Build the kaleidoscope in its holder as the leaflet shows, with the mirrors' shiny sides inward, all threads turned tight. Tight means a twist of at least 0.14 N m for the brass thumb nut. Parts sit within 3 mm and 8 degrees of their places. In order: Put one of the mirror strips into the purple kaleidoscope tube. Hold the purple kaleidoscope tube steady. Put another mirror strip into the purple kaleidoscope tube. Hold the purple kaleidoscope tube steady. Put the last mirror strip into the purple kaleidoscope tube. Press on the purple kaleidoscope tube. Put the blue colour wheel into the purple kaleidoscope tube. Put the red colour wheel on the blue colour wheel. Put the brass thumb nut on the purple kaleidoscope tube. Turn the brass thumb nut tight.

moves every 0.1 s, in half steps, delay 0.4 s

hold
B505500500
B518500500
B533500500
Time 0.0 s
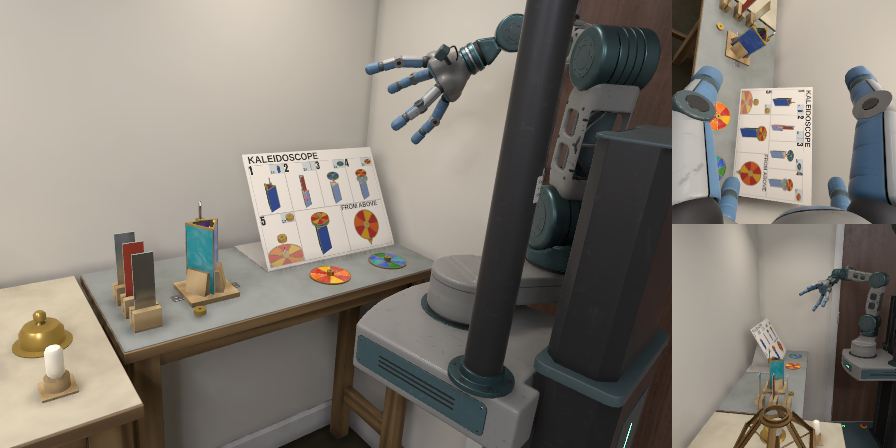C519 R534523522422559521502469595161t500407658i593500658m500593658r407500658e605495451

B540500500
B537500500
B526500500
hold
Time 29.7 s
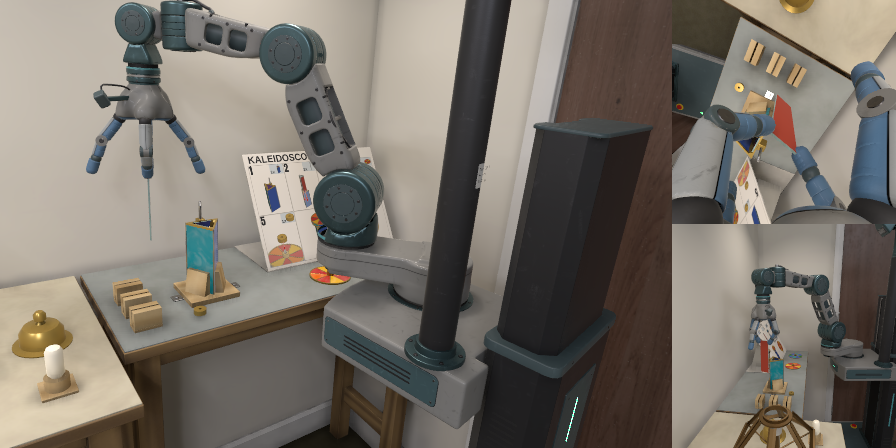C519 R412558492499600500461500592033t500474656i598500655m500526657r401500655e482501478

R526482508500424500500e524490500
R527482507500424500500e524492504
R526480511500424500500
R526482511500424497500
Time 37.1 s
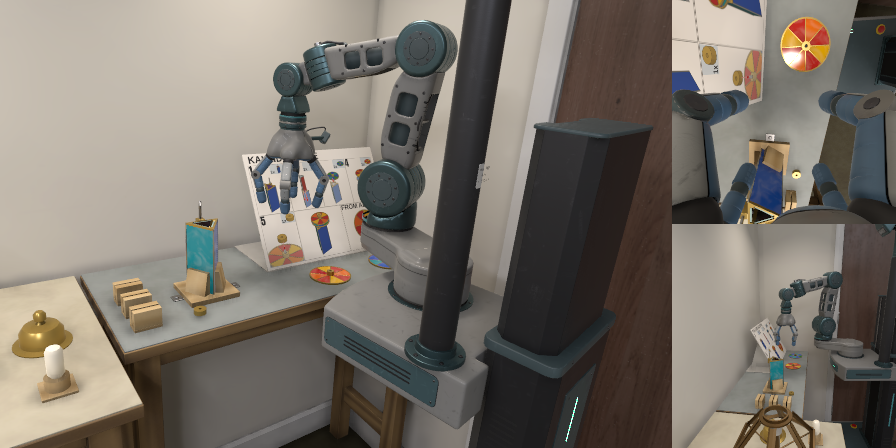C519 R482580527500600500494500400105t500438658i561500658m500562658r439500657e543495494

R590528553501512498500
R592530553500512500500
R591530552500512500500
R591530552501512498500
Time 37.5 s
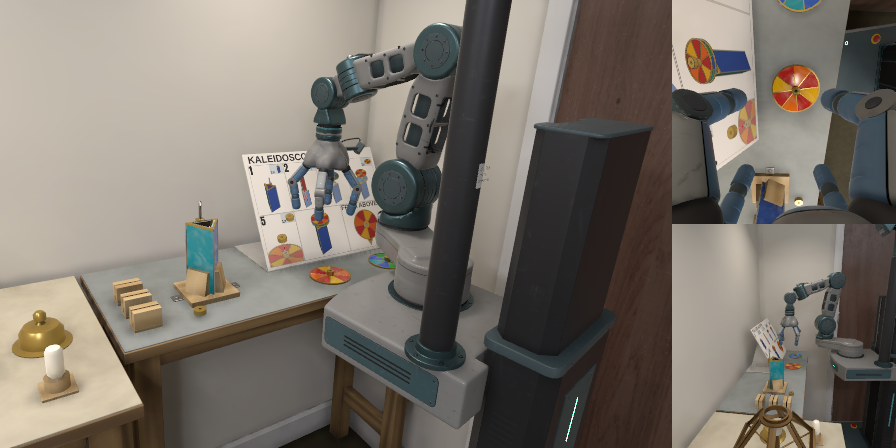C519 R501586538500600500486500401110t500436658i564500658m500564658r436500657e551496493

R588534552501512498500
R583544549501510498500
R574562545503510500500
R558578536503508500500
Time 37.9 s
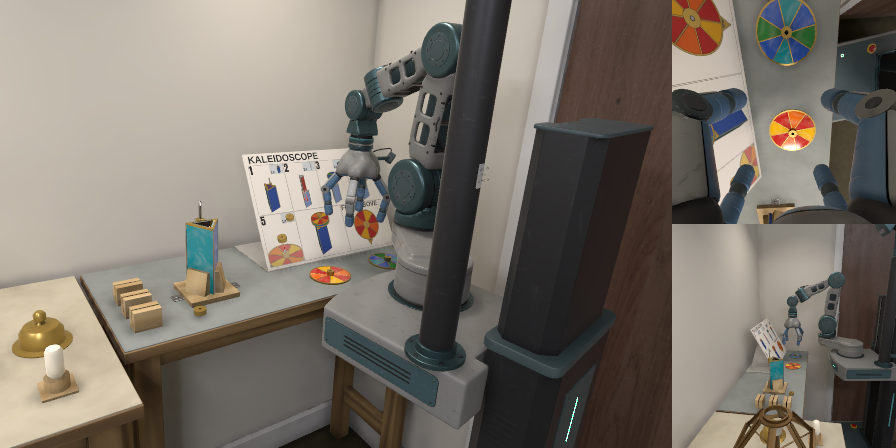C519 R518592548499600499478499402110t500436658i564500658m500564658r436500657e555495496

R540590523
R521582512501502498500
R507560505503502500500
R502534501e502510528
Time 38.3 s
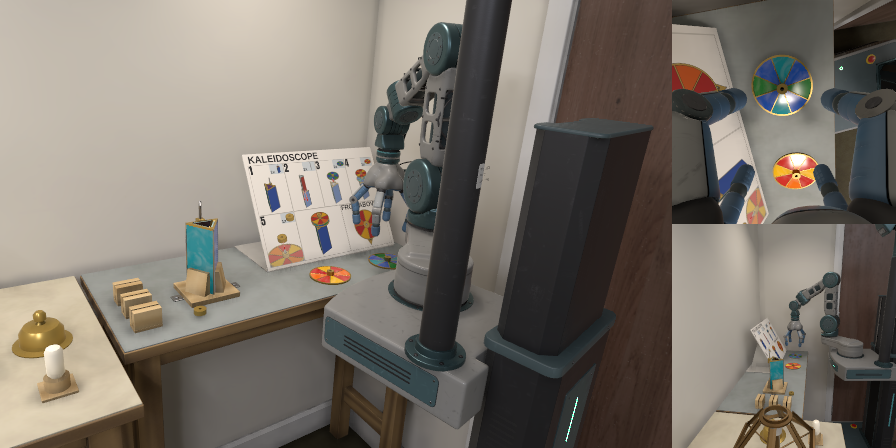C519 R538603560500600499470499405110t500435658i564500658m500564658r436500657e557494505

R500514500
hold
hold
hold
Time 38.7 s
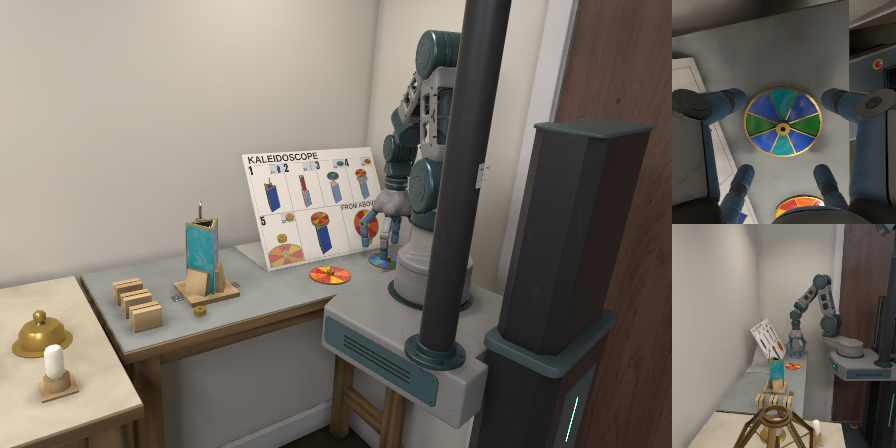C519 R544619563500600499468499405110t500435658i564500658m500564658r436500657e555497521

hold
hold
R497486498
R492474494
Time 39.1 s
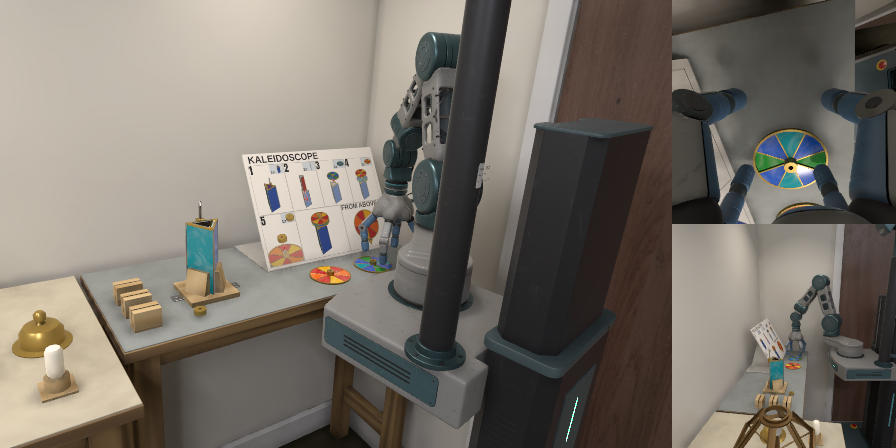C519 R544621563500600500467500405110t500435658i564500658m500564658r436500657e556498522

R472472480500496500500e503492468
R453482467500494500500e502494470
R447496460498494499500e497498480
R454510465497494500500e492502497
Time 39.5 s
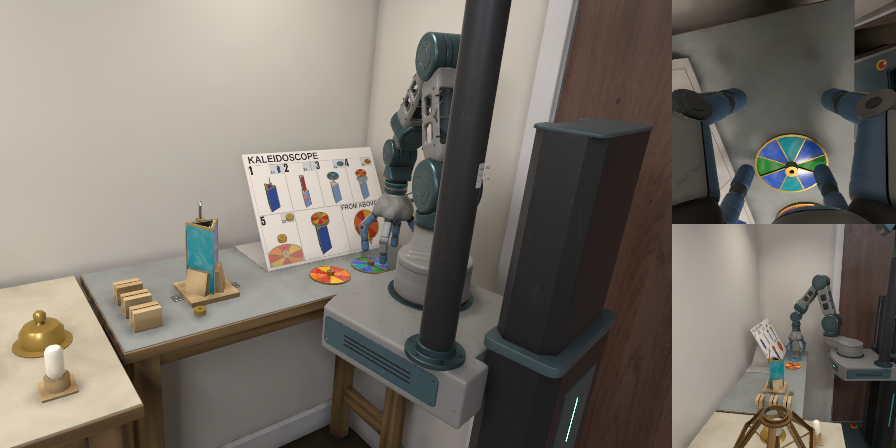C519 R544620563500600500467500405110t500435658i564500658m500564658r436500657e556498521

R471522479499496502500e491506513
R487528491e492510521
R497520498e497508515
hold
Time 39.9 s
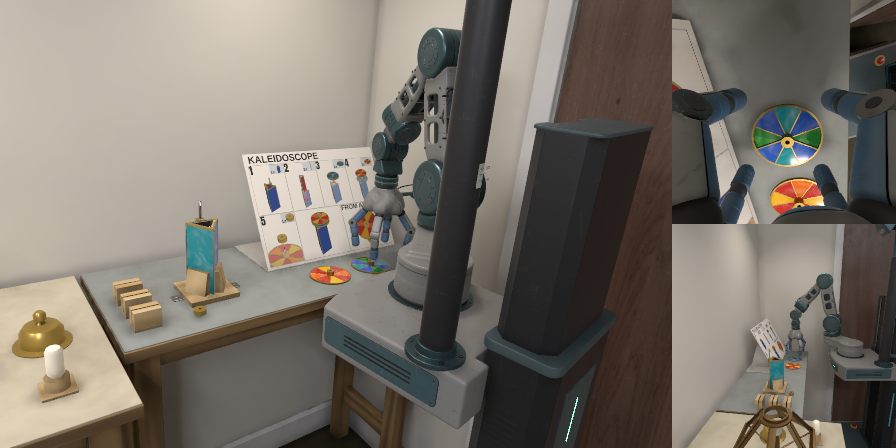C519 R536616557501600501471501404110t500435658i564500658m500564658r436500657e556496515

R500500500
hold
R500502500t500506500i494500500m500495500r506500500
R500518500500502500500t500512500i488500500m500489500r512500500
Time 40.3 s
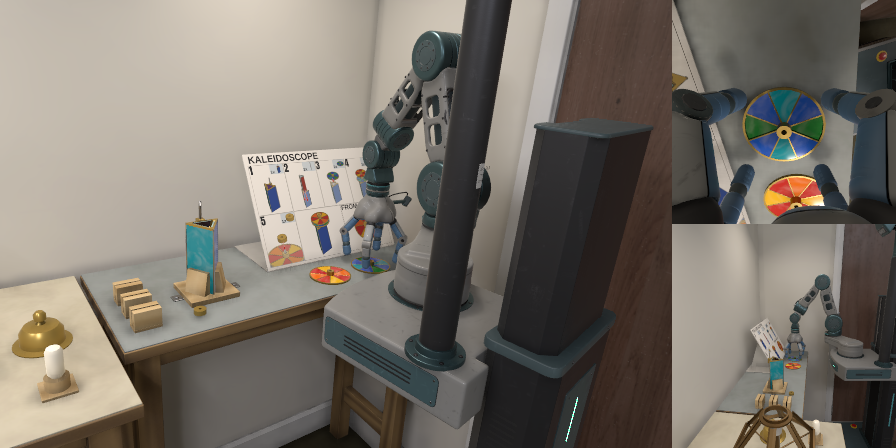C519 R532621554500600500472500404110t500435658i564500658m500564658r436500657e554498518

R501532498i488500500r512500500e492514526
R501526498500502500500t500512500i488500500m500489500r512500500e496512519
Rt500512500i488500500m500488500r512500500
R500502500t500499500i501500500m500488500r499500500
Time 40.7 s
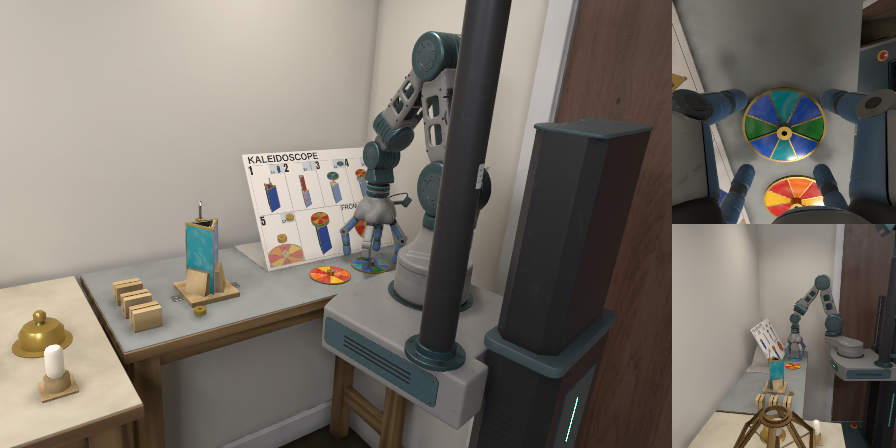C519 R532621554500600500472500404109t500436658i564500658m500564658r436500657e554498518

Rt500502499i496500499m500496499r503500499
Rt500507499i488500498m500490498r511500498
Rt500510499i486500498m500489498r513500498
Rt500509499i487500498m500488498r513500498
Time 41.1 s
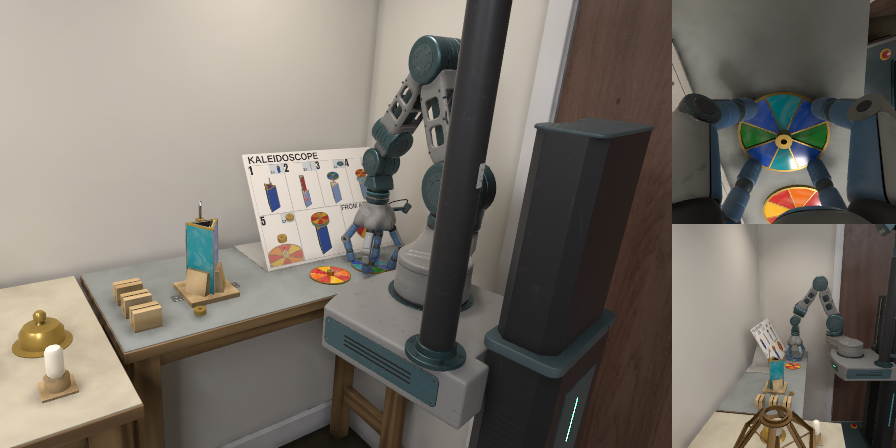C519 R532625554500600500471500404082t500451658i551500658m500552658r450500658e553500521

R500502500t500508499i488500498m500490498r512500498
R500488500t500509498i486500497m500488497r513500497
R497470498500502500500t500510498i485500497m500487497r515500497e520494475
R478456489500510500500t500511497i484500496m500485496r516500496e517488465
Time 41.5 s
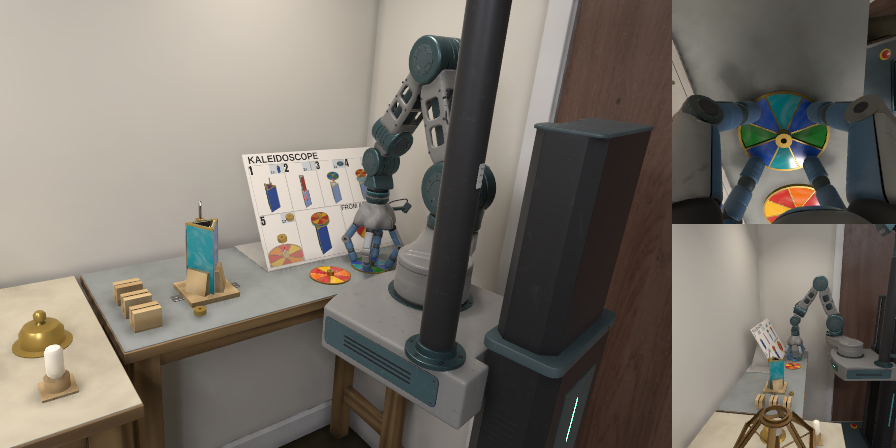C519 R532625554500600500471500404073t500454657i546500657m500545657r455500657e553500521

R456452479500518500500t500512497i482500496m500484496r517500496e504486463
R433452470500526500500t500513497i481500495m500483496r518500495
R420452464498532499500t500514497i480500495m500481495r520500495
R416452460498534499500t500515496i479500494m500480494r521500494
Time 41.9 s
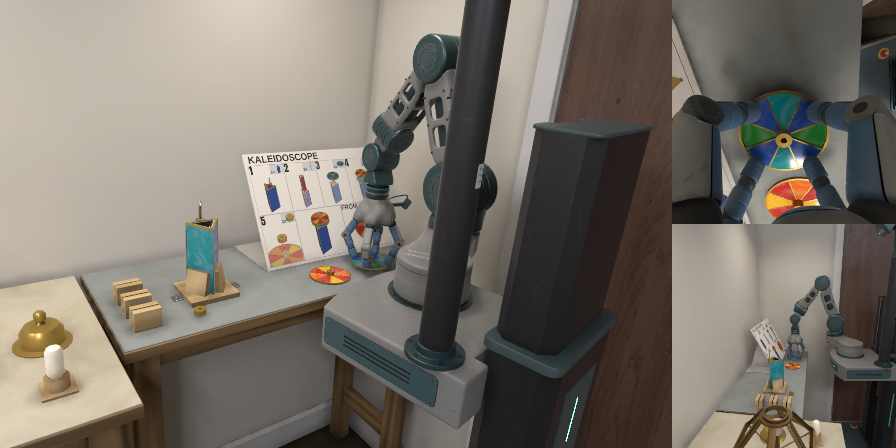C519 R531621554500600500469500405072t500454657i546500657m500545657r455500657e555499519

R414454462500534500500i477500494m500479494r522500494
R416454460499534502500t500516495i476500493m500478493r523500493
R416452460499534502500
R416452460499534502500
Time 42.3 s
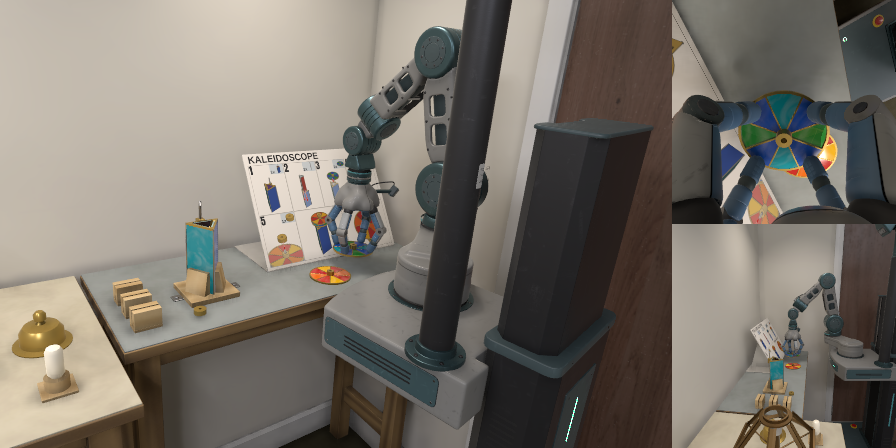C519 R517611547500600500450500413072t500454657i546500657m500545657r455500657e554496511

R416454460498534499500
R417454461498534499500
R416454463499534502500
R414452462499534502500
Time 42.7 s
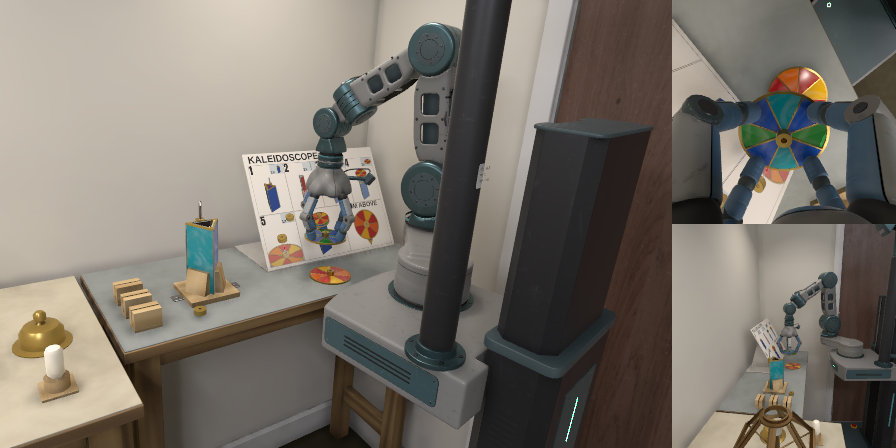C519 R499601539500600501430500429072t500454657i546500657m500545657r455500657e550495506

R416452460500534500500
R416454460500534500500
R417454461499534502500
R417454461499534502500
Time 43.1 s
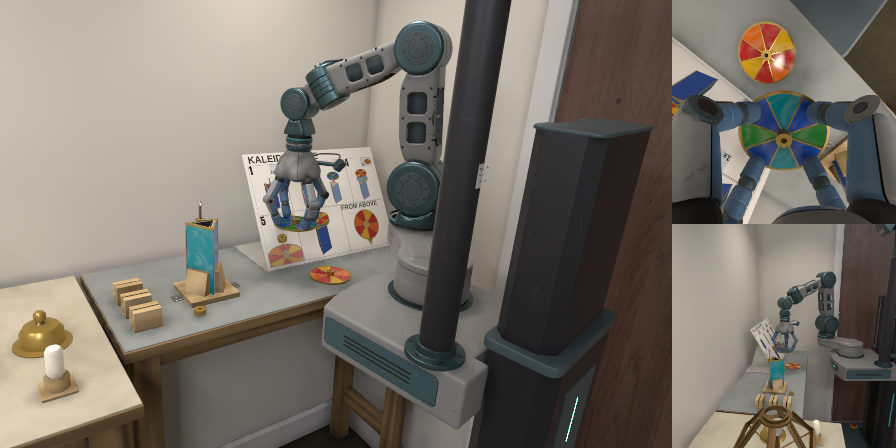C519 R481591530500600500414500449072t500454657i546500657m500545657r455500657e542495505

R417454461500534500500
R416454460500534500500
R416454460500534500500
R419454463500534500500
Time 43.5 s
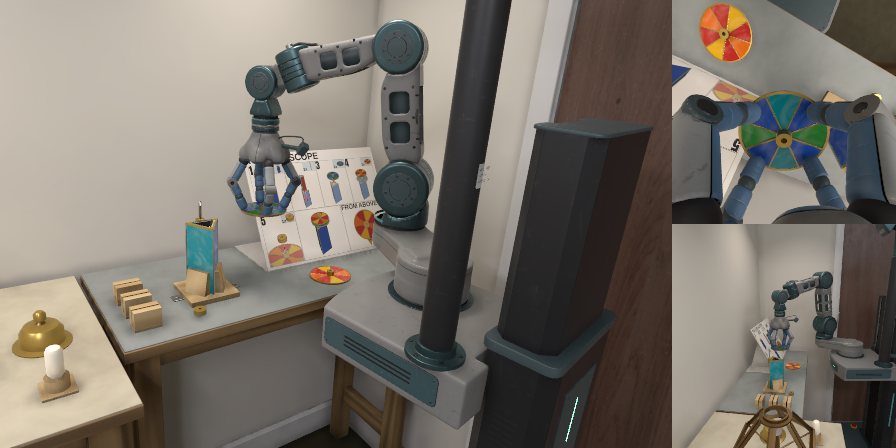C519 R465582523500600500405500469072t500454657i546500657m500545657r455500657e531495503

R422460465499532502500
R439482472500524503500
R459506481502516501500
R480522491500508500500
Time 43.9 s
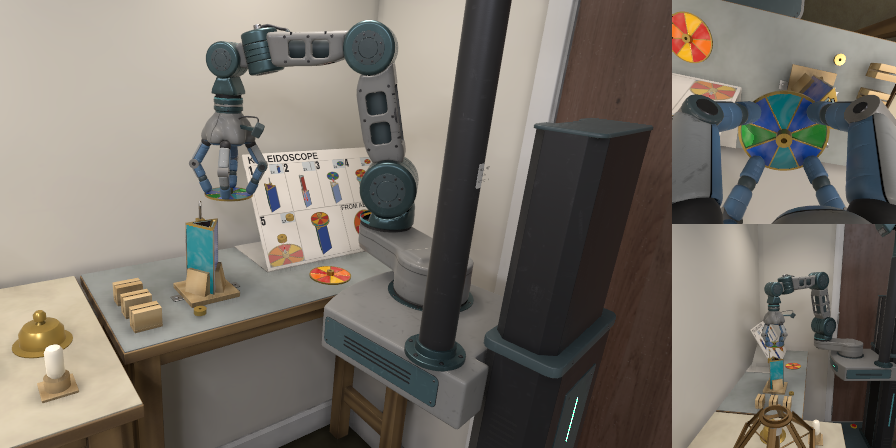C519 R445570513501600500400501498072t500454657i546500657m500545657r455500657e517496501

R492530497
R500522500
hold
hold
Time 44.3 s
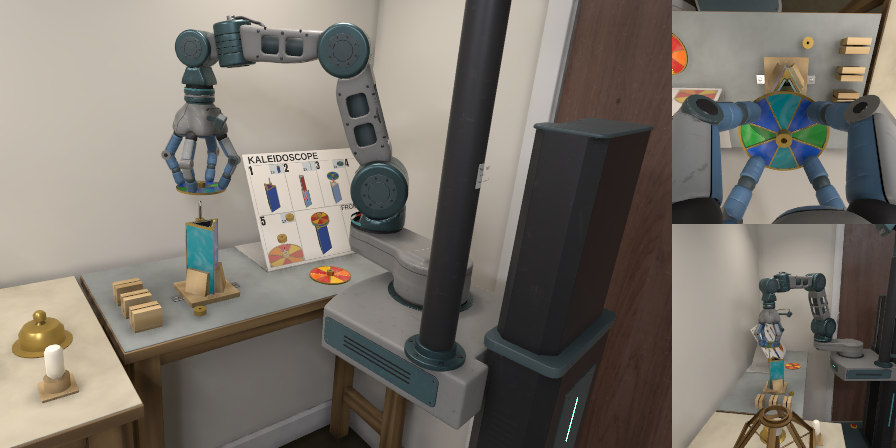C519 R433568508501600500401501514072t500454657i546500657m500545657r455500657e505498498

hold
R502508501
R500514503
R499516502
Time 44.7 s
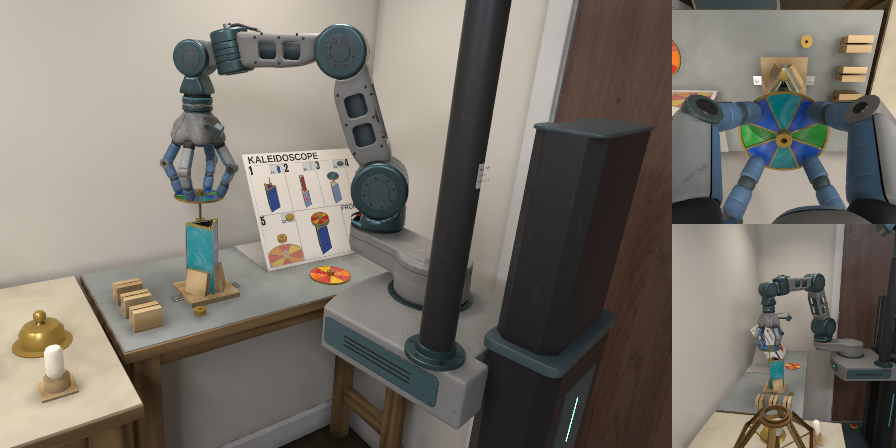C519 R433572508500600500401500515072t500454657i546500657m500545657r455500657e503499498

R500516500
R500516500
R498514503
R500508500
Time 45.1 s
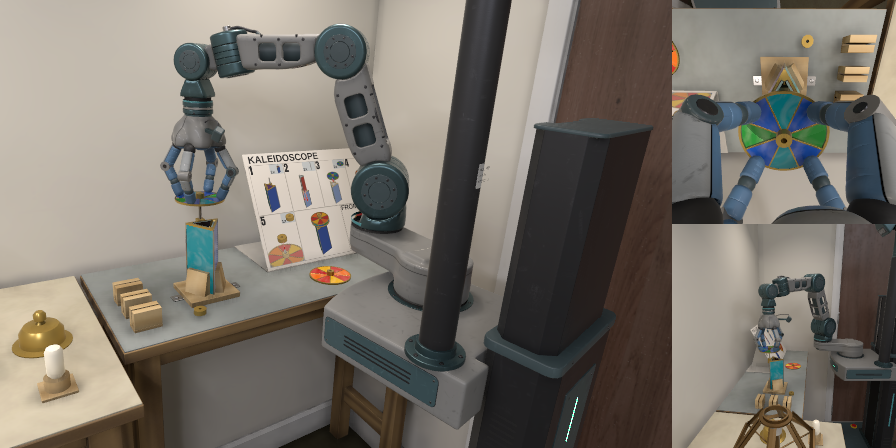C519 R433573508500600500401500514072t500454657i546500657m500545657r455500657e503499498

R503502495
R504502498
R502502504
R500504503
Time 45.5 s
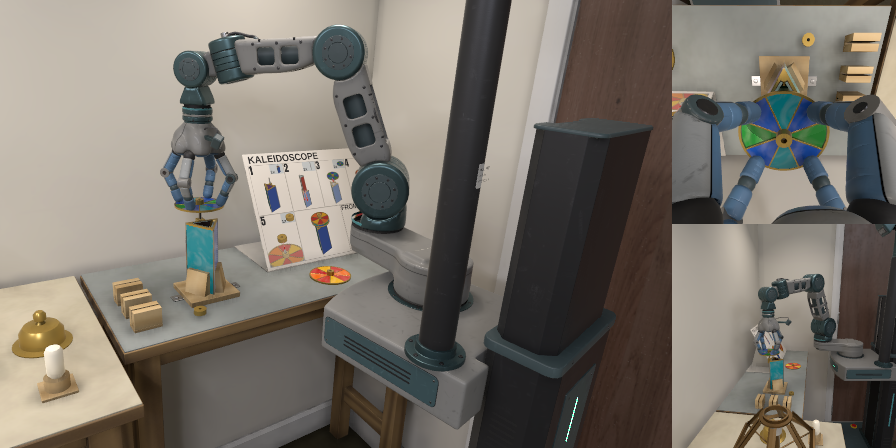C519 R432577508500600500401500514072t500454657i546500657m500545657r455500657e503499498

R498504499
hold
R500500500
hold
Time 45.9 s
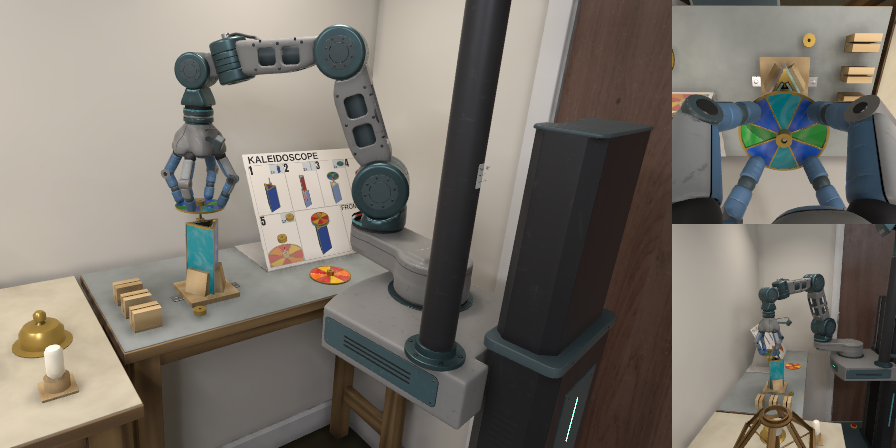C519 R433577508500600500401500514072t500454657i546500657m500545657r455500657e503499499

hold
R500512500500524500500
R500522500500546500500
R500528500500554500500
R500526500500550500500
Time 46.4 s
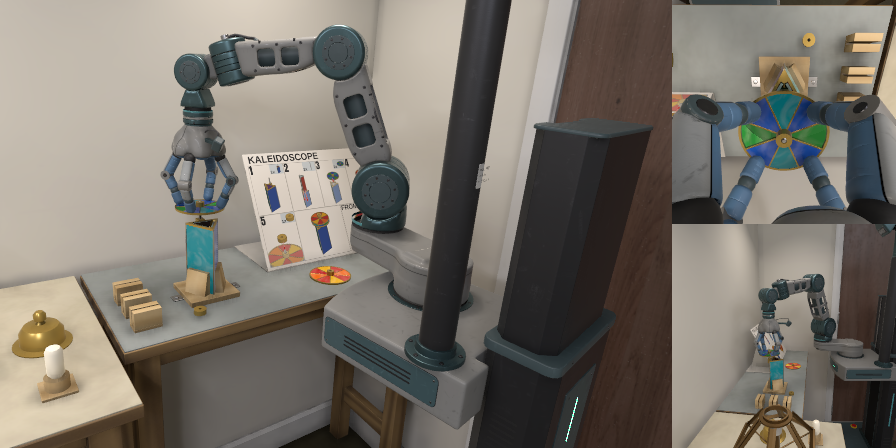C519 R433578508500600500401500514072t500454657i546500657m500545657r455500657e503499499

R501516498500530500500
R501504498500510500500
hold
hold
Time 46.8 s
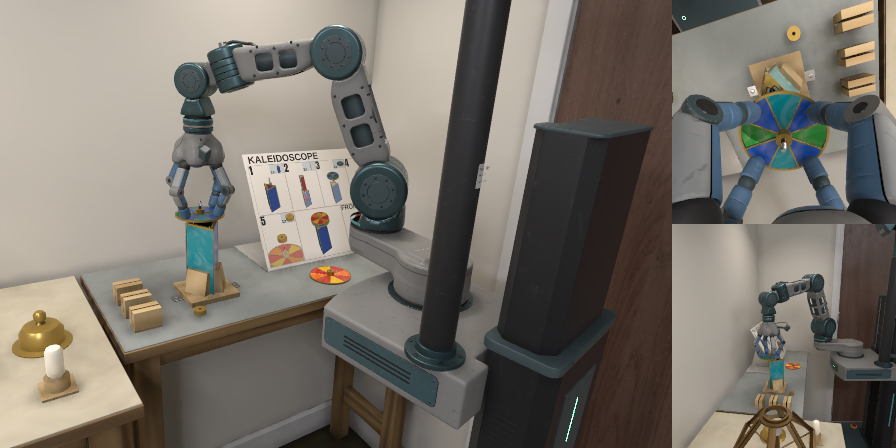C519 R433583508501600500410501544072t500454657i546500657m500545657r455500657e502499498

Rt500513497i480500495m500481495r520500495
Rt500501500i495500499m500496499r505500499
Rt500487501i512500501m500513501r487500501
Rt500482500i519500500m500519500r481500500
Rt500482500i522500500m500522500r478500500
Rt500491500i514500500m500514500r487500500
Ri505500500m500505500r495500500
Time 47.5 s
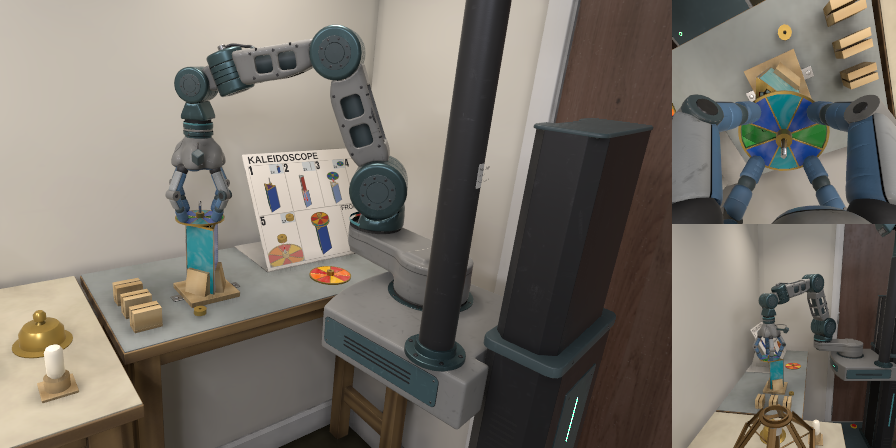C519 R433584508500600500415500552072t500454657i546500657m500545657r455500657e501499498

Ri499500500
R500490500m500499500r501500500
R500474500i499500500
R506462502m500499500
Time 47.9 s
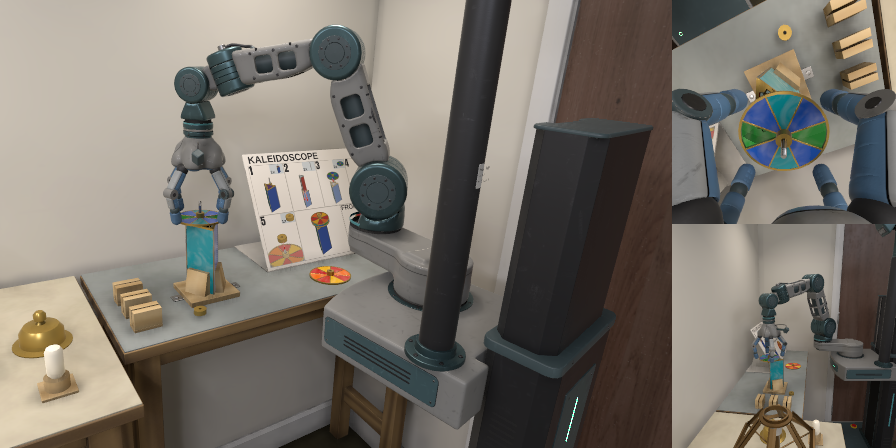C519 R433584508500600500415500552107t500437657i563500658m500563657r437500657e501499498

R514460505
R534472514500498500500
R563496525500496500500
R587514532500494500500
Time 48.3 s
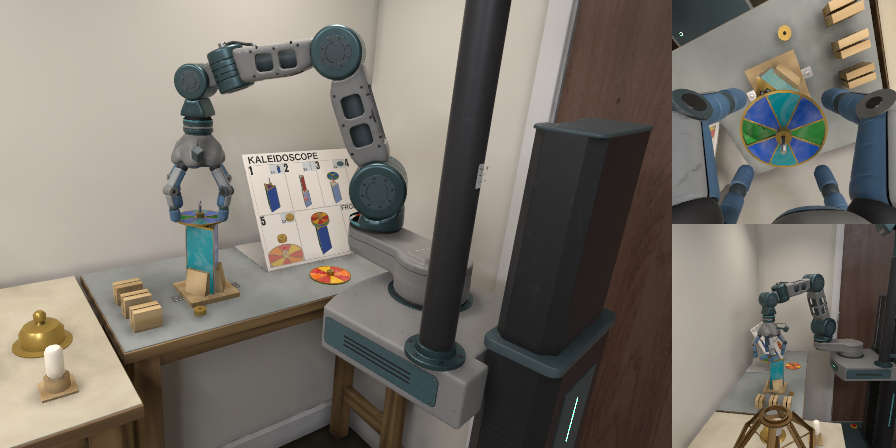C519 R433582508500600500415500552111t500435658i565500658m500565658r435500658e502499498

R600520536500494500500e588488518
R602520535500494500500
R606522538498494499500
R604522536498494499500
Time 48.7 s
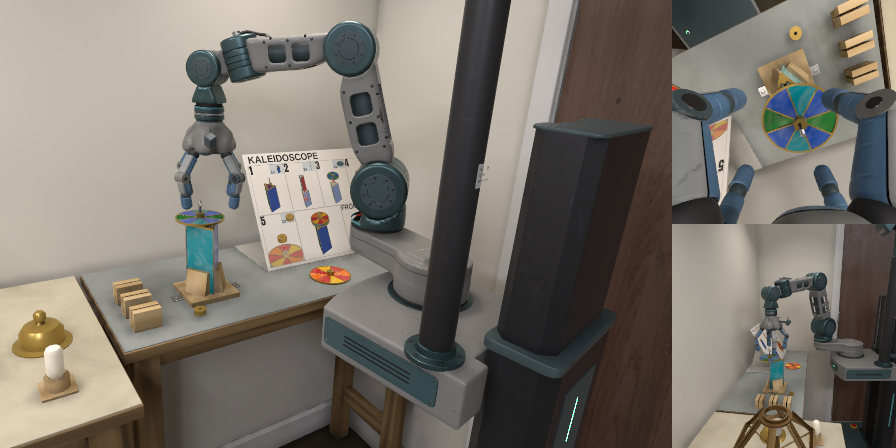C519 R440576511500600500414500551111t500435658i565500658m500565658r435500658e510497498

R604522536500494497500
R604524536501492498500
R601528537500494500500
R597538536498494499500
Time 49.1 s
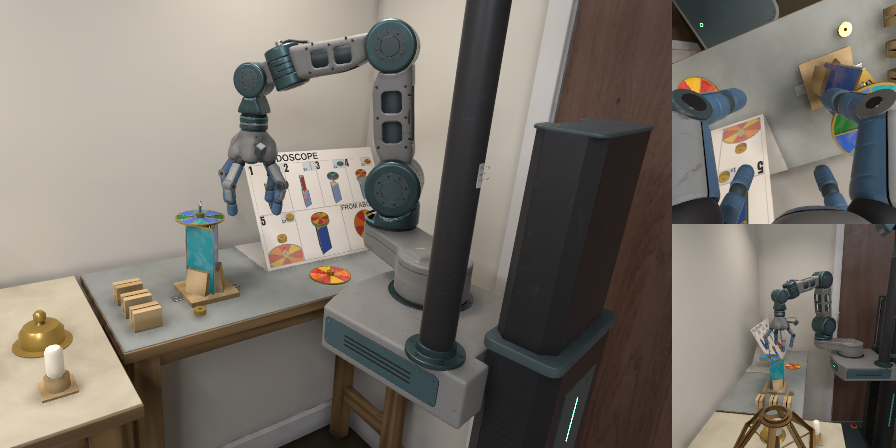C519 R462581519499600500412499547111t500435658i565500658m500565658r435500658e529495501

R592552533500494497500
R578570528501496498500e526500511
R564584523501496498500e507498529
R549594517e484502540
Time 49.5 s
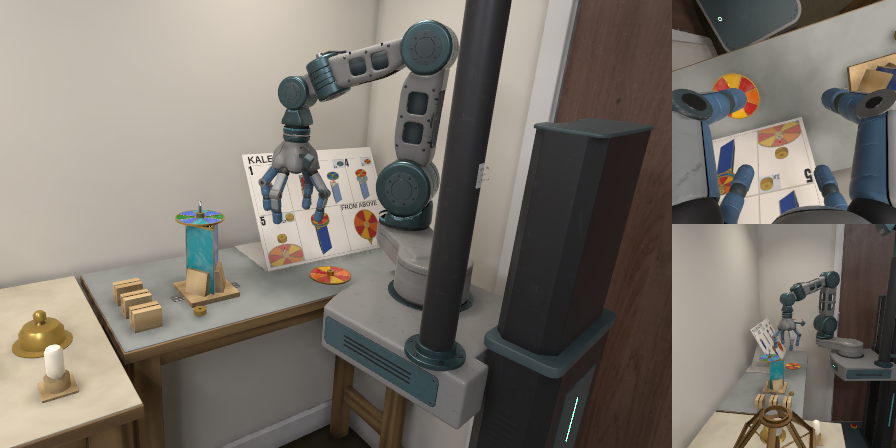C519 R484587526499600500409499542111t500435658i565500658m500565658r435500658e546494500

R532600510e465510546
R517588504e458518542
R508564503e467518530
R500536503e481514516
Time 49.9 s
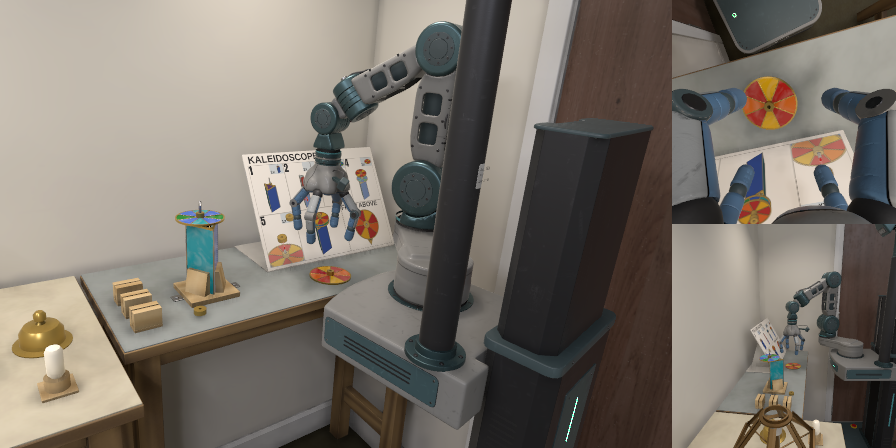C519 R501601533500600500408500538111t500435658i565500658m500565658r435500658e552494503

R500514500
hold
hold
R500500500
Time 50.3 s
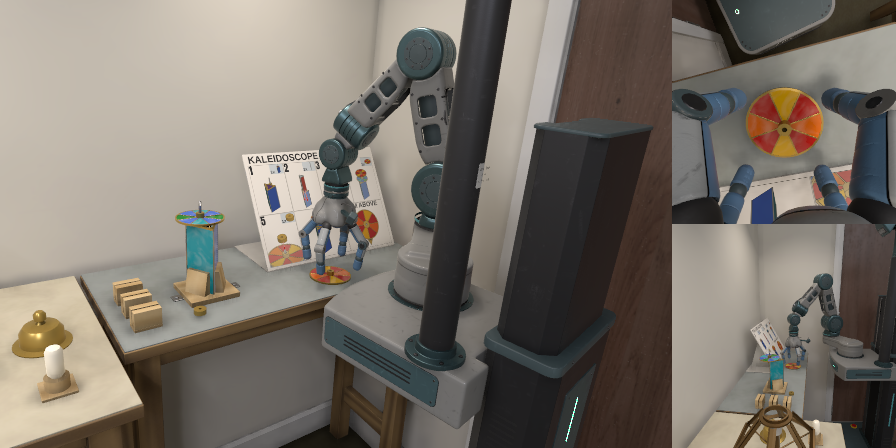C519 R506619534501600500407501538111t500435658i565500658m500565658r435500658e544497512

R500504500t500506500i494500500m500494500r506500500
R499518502t500512500i488500500m500488500r512500500
R496532502i488500500m500488500r512500500
R497526500t500512500i488500500m500488500r512500500e485514511
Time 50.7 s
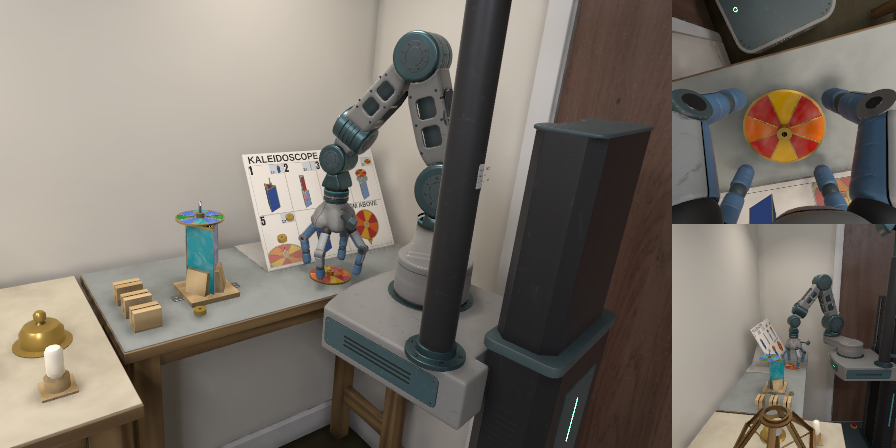C519 R506621534500600500408500538111t500435658i565500658m500565658r435500658e543498512

Rt500512500i488500500m500488500r512500500
R503502500t500499500i493500500m500488500r499500500
Rt500504499i493500499m500492499r507500499
Rt500507498i489500498m500489498r512500498
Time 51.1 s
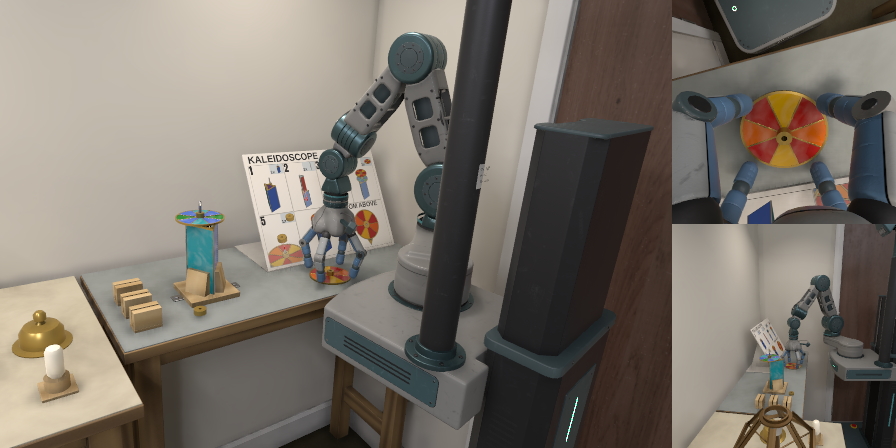C519 R506625534501600500408501538092t500445658i556500658m500556658r444500658e540500514

Rt500510499i489500498m500490498r514500498
Rt500509499i489500498m500490498r512500498
R503504500t500507499i489500498m500489498r511500498
R502490501t500508498i488500497m500488497r513500497
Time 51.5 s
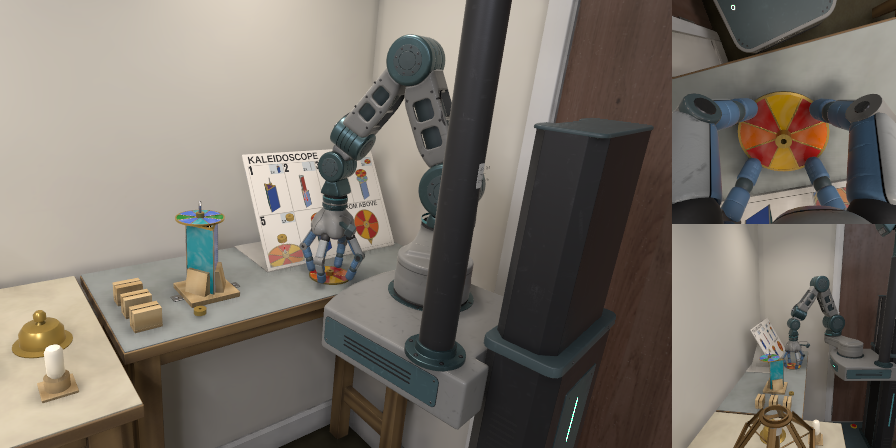C519 R505625534500600500407500538080t500449658i549500658m500547658r449500658e540500514

R500470500t500509498i486500497m500486497r514500497
R496438499i485500496m500485496r515500496
R491412496500498500500t500511498i484500496m500484496r517500496
R481400492t500511497i483500495m500482495r518500495
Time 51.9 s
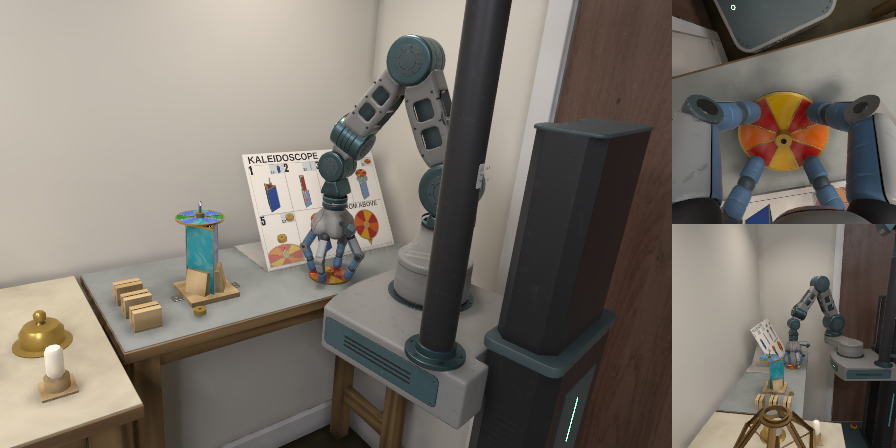C519 R505625534500600500407500538073t500454657i546500657m500545657r454500657e540500514

R469400488500496500500t500512497i481500495m500481495r519500495
R454404485500494500500t500513496i480500494m500480494r521500494
R443412480498494499500t500514496i479500494m500478494r522500494
R430422475498494499500
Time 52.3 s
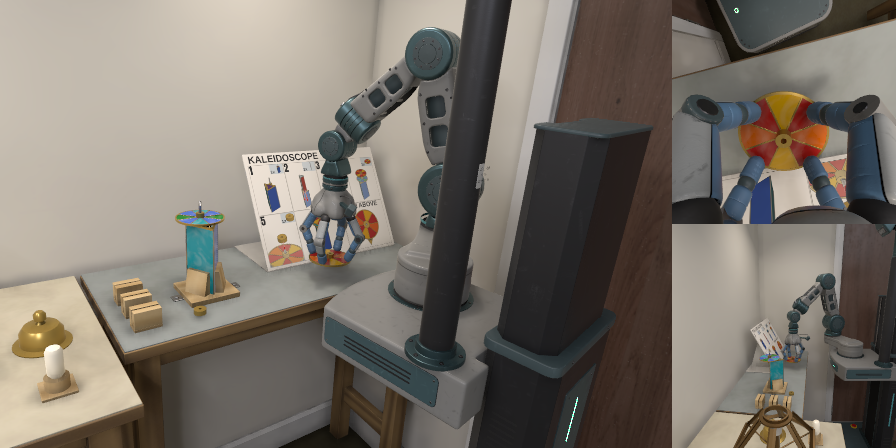C519 R504611534500600500407500537072t500454657i545500657m500545657r454500657e549497509

R420432471500494500500
R413444468500492500500
R409454466500490500500
R406460466500490500500
